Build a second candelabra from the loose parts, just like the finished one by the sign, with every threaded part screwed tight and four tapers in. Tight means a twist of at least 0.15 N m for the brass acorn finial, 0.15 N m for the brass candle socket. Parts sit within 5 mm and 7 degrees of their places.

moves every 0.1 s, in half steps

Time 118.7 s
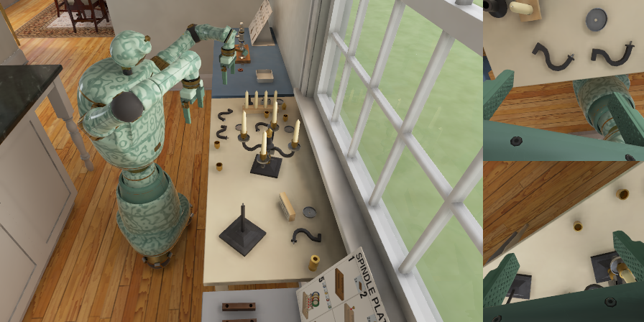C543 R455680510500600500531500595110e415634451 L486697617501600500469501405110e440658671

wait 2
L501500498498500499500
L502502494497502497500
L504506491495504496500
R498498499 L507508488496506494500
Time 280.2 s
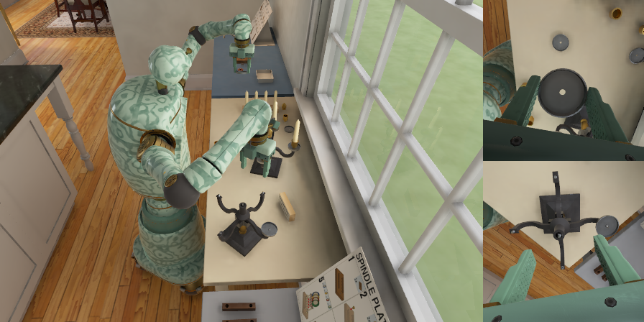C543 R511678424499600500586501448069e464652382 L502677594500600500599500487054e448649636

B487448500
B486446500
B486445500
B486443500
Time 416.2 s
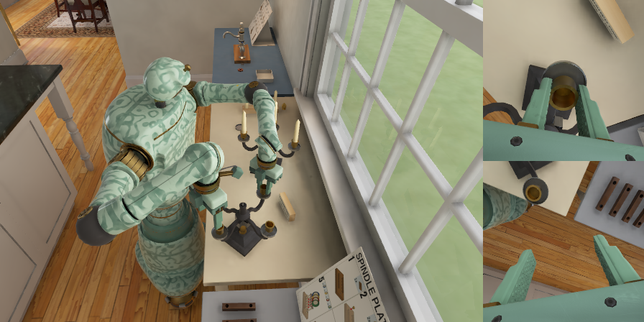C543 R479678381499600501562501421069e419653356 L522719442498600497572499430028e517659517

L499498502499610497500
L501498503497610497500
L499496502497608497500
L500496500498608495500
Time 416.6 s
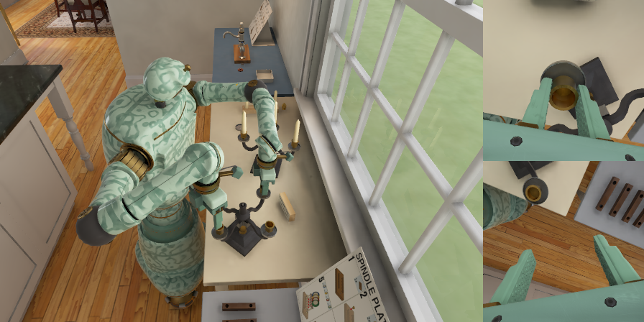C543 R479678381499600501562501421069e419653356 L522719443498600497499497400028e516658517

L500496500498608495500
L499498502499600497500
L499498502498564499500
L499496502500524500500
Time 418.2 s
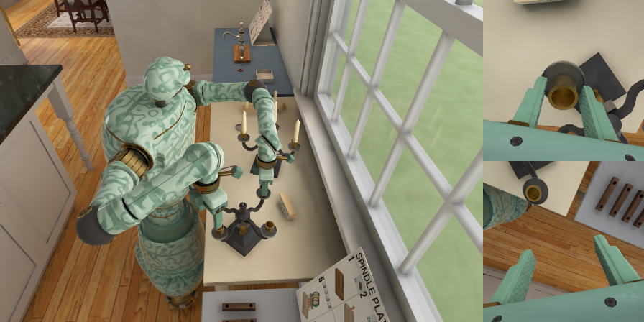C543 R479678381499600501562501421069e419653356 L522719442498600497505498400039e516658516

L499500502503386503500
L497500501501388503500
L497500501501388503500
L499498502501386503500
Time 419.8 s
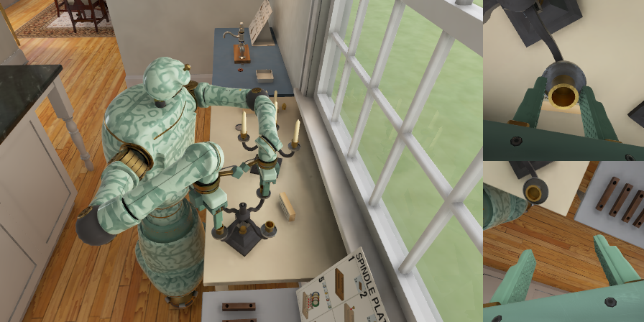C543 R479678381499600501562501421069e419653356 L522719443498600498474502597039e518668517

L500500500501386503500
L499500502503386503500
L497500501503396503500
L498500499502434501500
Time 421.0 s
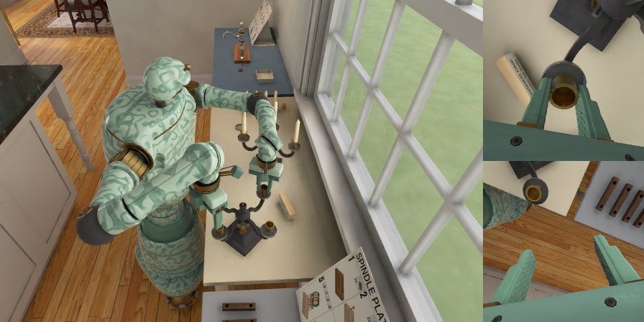C543 R479678381499600501562501421069e419653356 L522719443498600498408499539029e519672516

L499500502499588497500
L497500501497608497500
L497498501497614497500
L498498499499614497500
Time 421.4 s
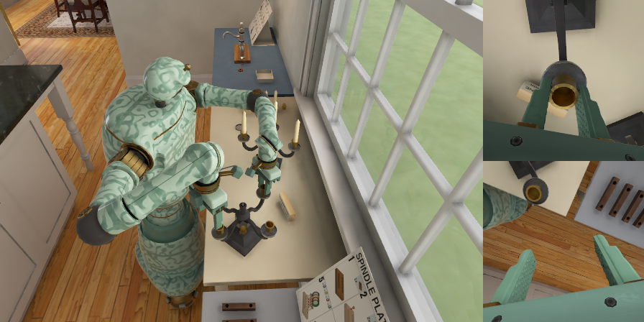C543 R479678381499600501562501421069e419653356 L522719443498600497457502591029e519668517

L500498500499612497500
L500498500497614497500
L499498502497614497500
L499498502497612497500
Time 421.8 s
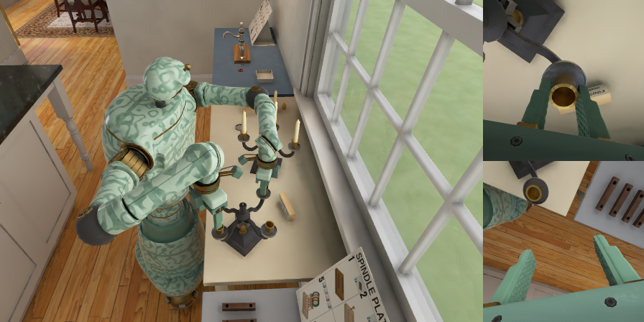C543 R479678381499600501562501421069e419653356 L522719443498600497539503592029e518665517

L499498502499612497500e498492499
L499498502499614497500
L499498502497614497500
L499498502497614497500
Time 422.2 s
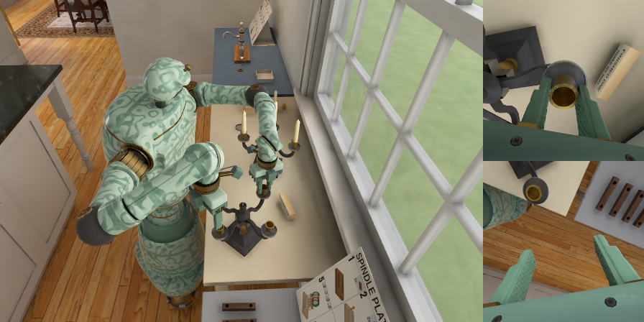C543 R479678381499600501562501421069e419653356 L522719442498600497594503533029e518663517

L499498502498614495500
L502498501498612495500
L501498503499612497500
L501498503499614497500
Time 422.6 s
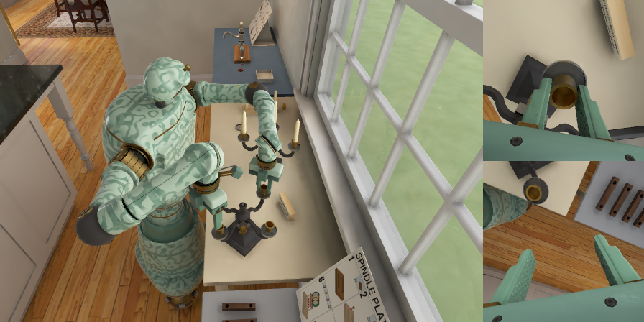C543 R479678381499600501562501421069e419653356 L522719442498600497588501452029e517660517

L501498503498614495500
L501498503498614495500
L501496503500614496500
L502496501500612496500
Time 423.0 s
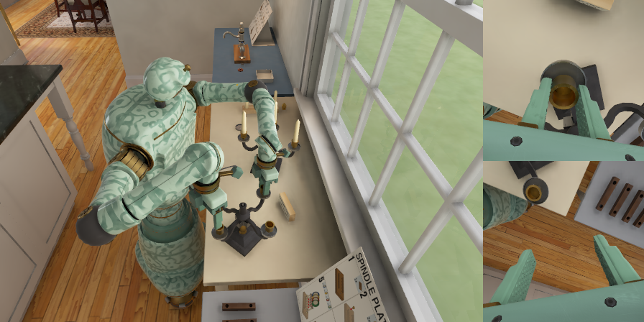C543 R479678381499600501562501421069e419653356 L522719443498600497522498403029e516658516

L502498501497612497500
L501498503497612497500
L499496502497606497500
L499496502499568497500
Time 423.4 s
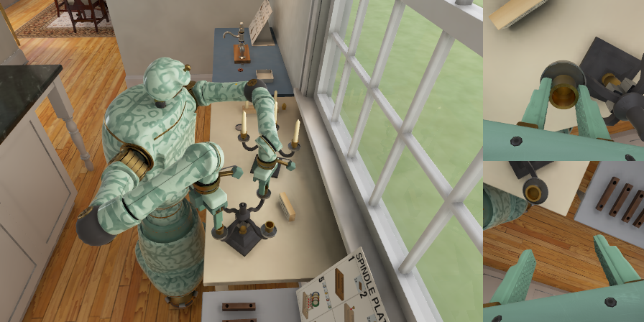C543 R479678381499600501562501421069e419653356 L522719443498600497445497417029e516657516

hold
hold
hold
L499498502500500500510
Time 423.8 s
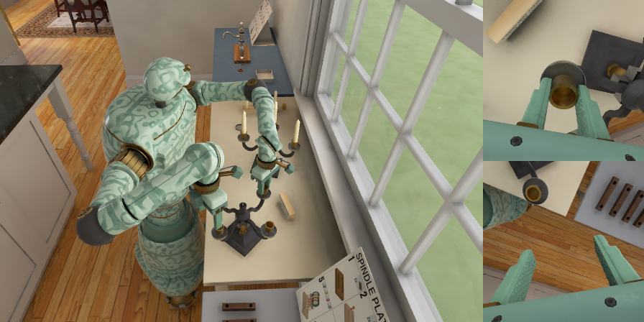C543 R479678381499600501562501421069e419653356 L522719443498600498436497423029e516656516

hold
L500498500
L500498500
L500498500500476500500
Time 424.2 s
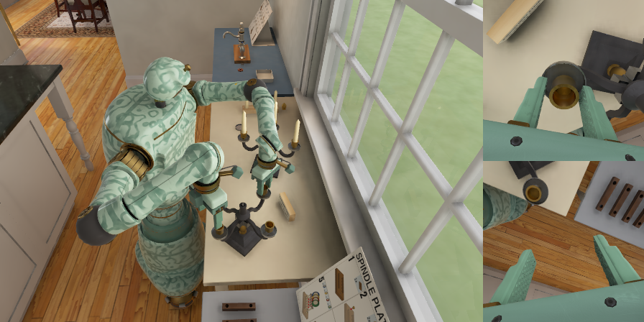C543 R479678381499600501562501421069e419653356 L522719443498600498436497423039e516656516

L497500501502434501500
L497500501501406503500e505512504
L497500501501396503500
L499500502503394503500
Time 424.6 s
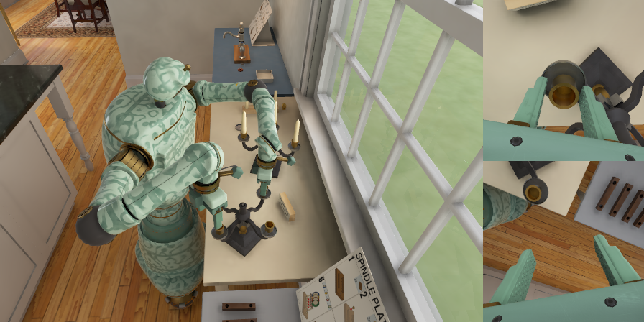C543 R479678381499600501562501421069e419653356 L522719443498600497491497400039e516658516

L500498500503394503500
L500498500501394503500
L499500502501394503500
L499500502501394503500
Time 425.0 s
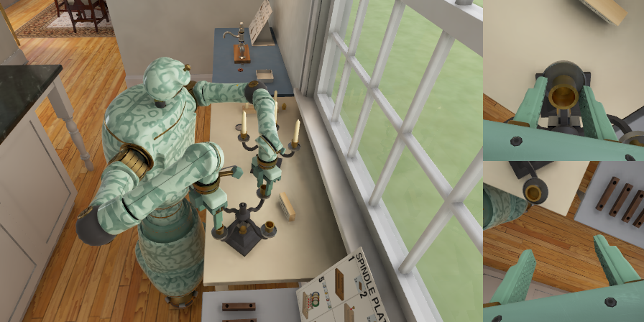C543 R479678381499600501562501421069e419653356 L522719443498600498564499423039e517659517

L500500500501394503500
L498498499503394503500
L499498502503392503500e504514501
L499500502504394501500
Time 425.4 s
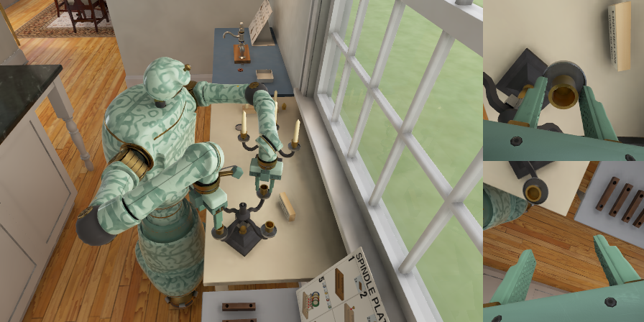C543 R479678381499600501562501421069e419653356 L522719443498600498600502491039e517661517

L499500502502394501500
L498498499502394501500
L498498499501394503500
L498500499501418503500
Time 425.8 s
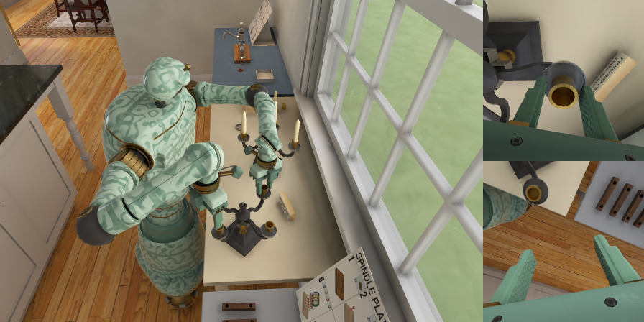C543 R479678381499600501562501421069e419653356 L522718443498600498577503564039e518663517

L499500502501458503500
hold
hold
L500500500501502498461
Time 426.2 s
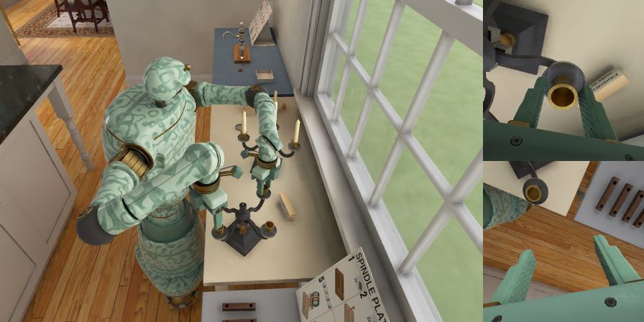C543 R479678381499600501562501421069e419653356 L522719443498600498564503577039e518664517

hold
L499498502
L499498502
L499498502498518499500
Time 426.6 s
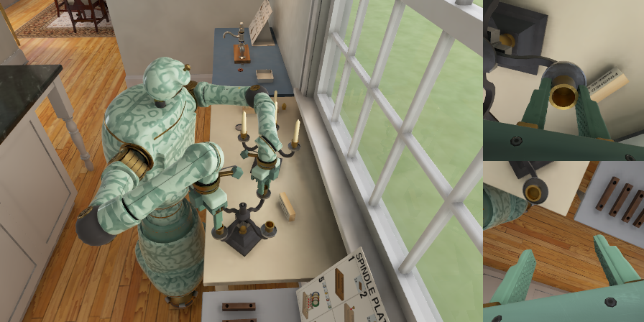C543 R479678381499600501562501421069e419653356 L522719443498600498564503577029e518664517

L499498502498550499500
L500498500498574499500
L500498500499582497500
L499498502499576497500
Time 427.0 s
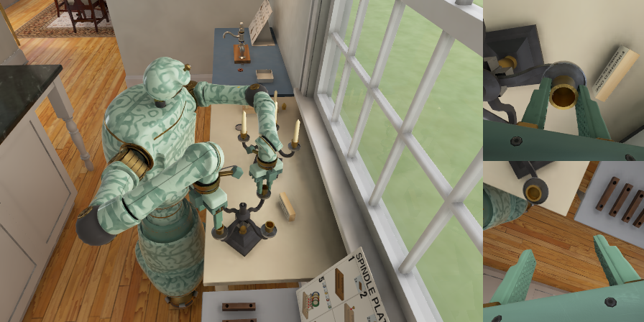C543 R479678381499600501562501421069e419653356 L522719442498600498592503539029e517662516

L499498502498564499500
L499498502498554499500
L499498502499552497500
L499498502499552497500
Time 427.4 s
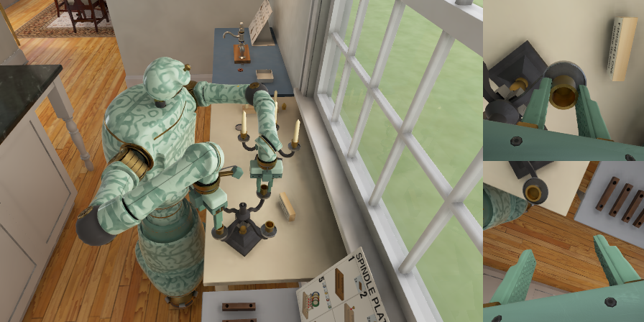C543 R479678381499600501562501421069e419653356 L522719443498600498600502496029e517661517

L499498502498552499500
L499498502500554500500
L499498502501554498500
L499498502501552498500
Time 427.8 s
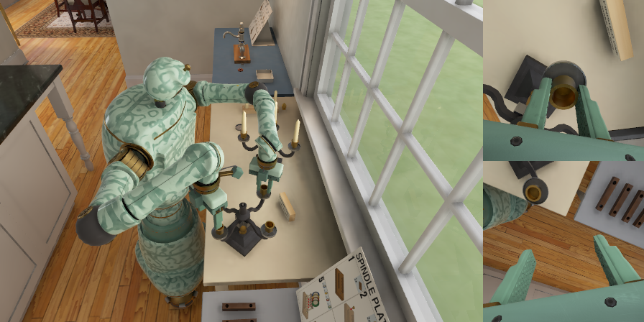C543 R479678381499600501562501421069e419653356 L522719443498600498591501458029e517660517

L499498502498552499500
L499498502498546499500
L497498501500534500500
L497498501500486500500
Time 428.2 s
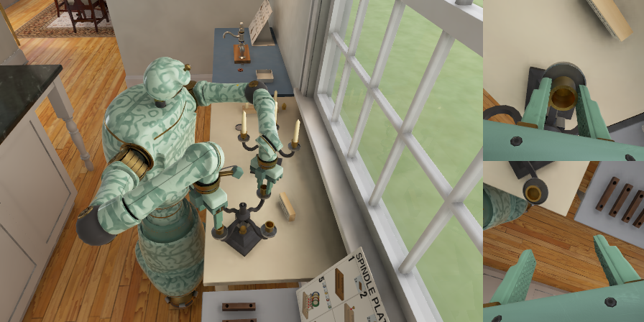C543 R479678381499600501562501421069e419653356 L522719443498600497574500432029e517659517

hold
L500500500
hold
hold
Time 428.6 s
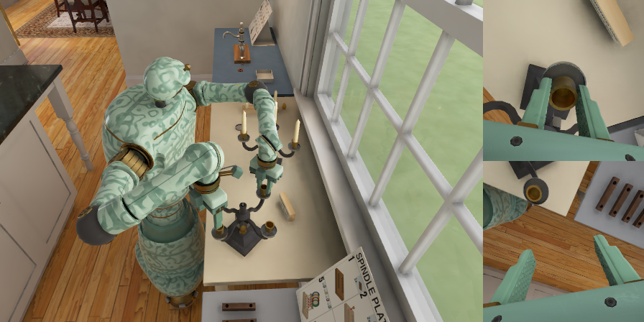C543 R479678381499600501562501421069e419653356 L522719443498600497580500440029e517659517

L500498500500506500500
L500498500500514500500
L498498499501520498500
L497498501499520497500
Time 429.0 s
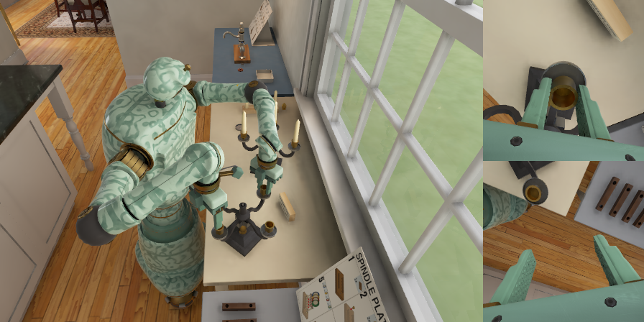C543 R479678381499600501562501421069e419653356 L522719443498600497574499433029e517659516

L499500502498520499500
L499500502500518500500
L500498500500512500500
hold
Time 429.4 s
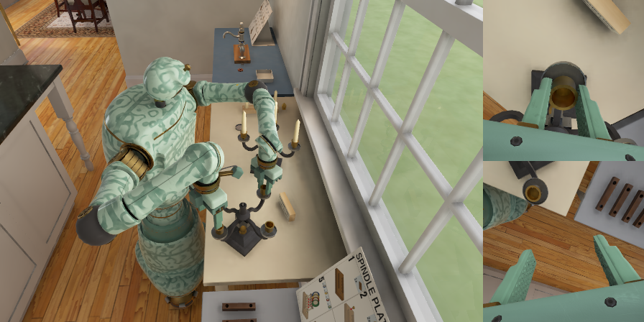C543 R479678381499600501562501421069e419653356 L523719443498600497567499425028e517659517

hold
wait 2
L497498501500506500500
L497498501500512500500
L497500501500516500500
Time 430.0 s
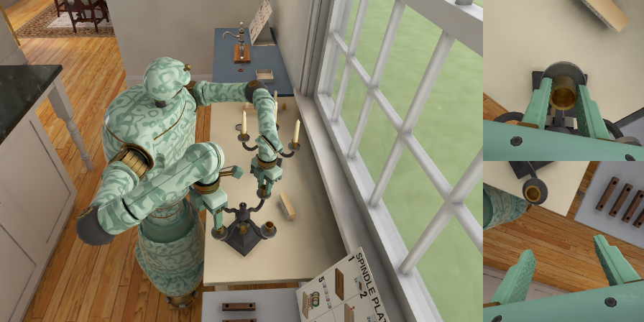C543 R479678381499600501562501421069e419653356 L523719442499600497563499422028e517658517

L497500501500516500500
L497498501500512500500
L499498502500500500500
hold
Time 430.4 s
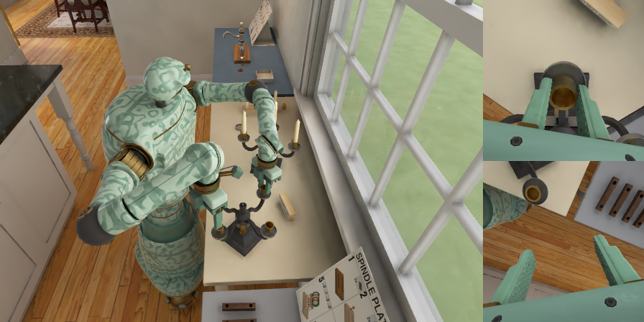C543 R479678381499600501562501421069e419653356 L522719443498600497559499419028e516658517

L500500500
hold
hold
L500498500500498500516
hold
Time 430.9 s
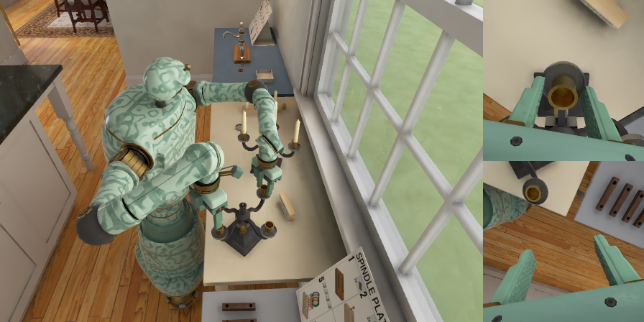C543 R479678381499600501562501421069e419653356 L523719443498600497560499420044e516659517

hold
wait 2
R499492502 L499492502
R499484502 L499482502
R498476499 L503468508
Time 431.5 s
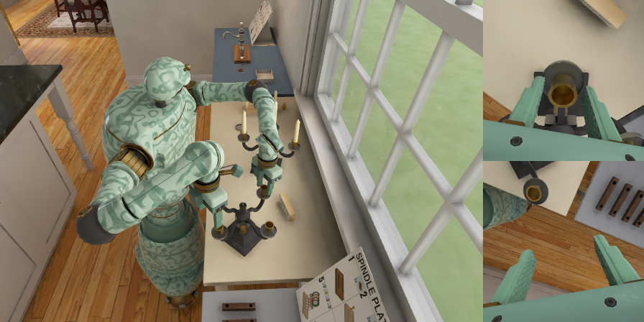C543 R479677381499600501562501421069e419652357 L523717443498600497560499420044e516658517

R498470499 L511456515
R499472502 L526452532
R499476502 L543454549
R499486502 L554460566501500498500
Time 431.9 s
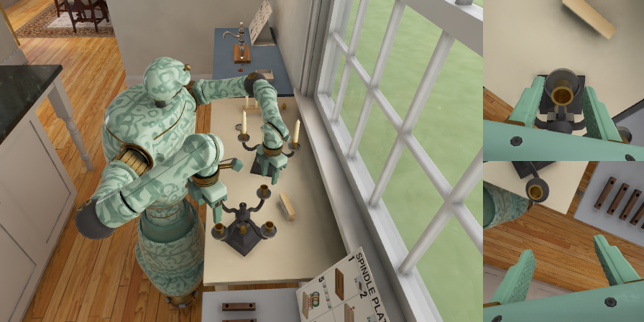C543 R479671381499600501562501421069e420648358 L528708449498600497560499420044e517652522

L557464576
L554464583
L547462585502500501500
L536460589
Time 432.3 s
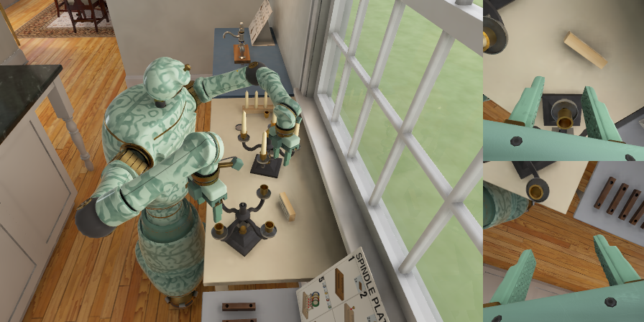C543 R479671381499600501562501421069e420648358 L540700466499600497560498420044e518647537

L522460592503500499500
L504458594
L487458594503500499500
L469458591
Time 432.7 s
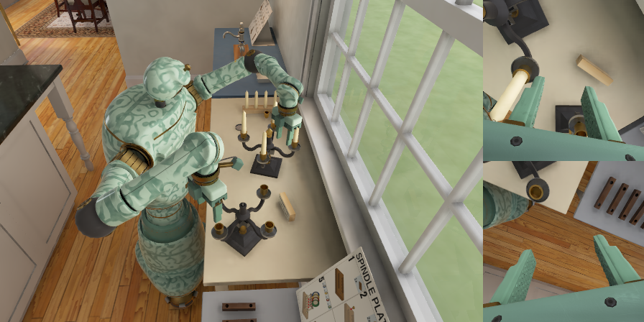C543 R479671381499600501562501421069e420648358 L542691485500600498560498420044e515642554

L456460586504500500500
L445462582
L438464577
L437466570
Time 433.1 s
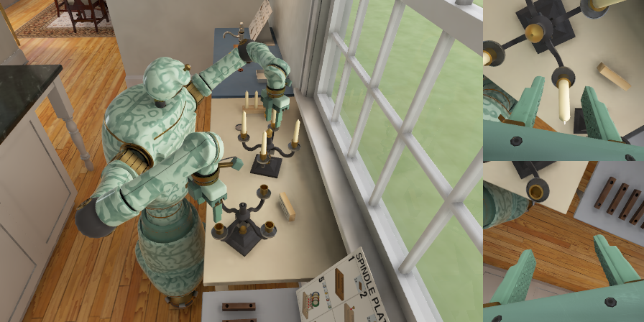C543 R479671381499600501562501421069e420648358 L532684503501600499560499420044e508639572

L438470562
L450478545
L467486530
L483494515
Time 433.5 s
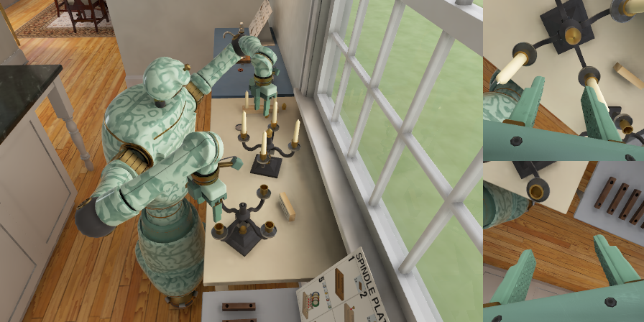C543 R479671381499600501562501421069e420648358 L522679513501600499560499420044e502638583

hold
L497498501502500501500
L498498499
hold
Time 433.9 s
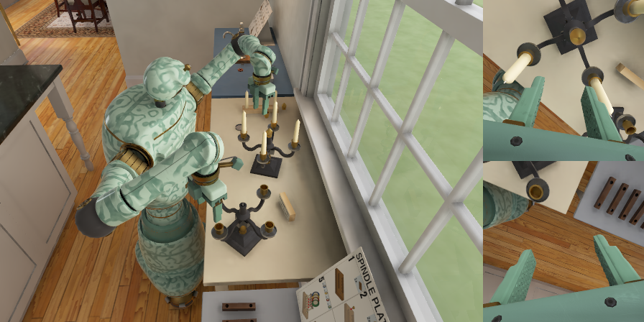C543 R479671381499600501562501421069e420648358 L521678514500600500560500420044e502638583

B499502501
B498507503
B497512506
B495518508
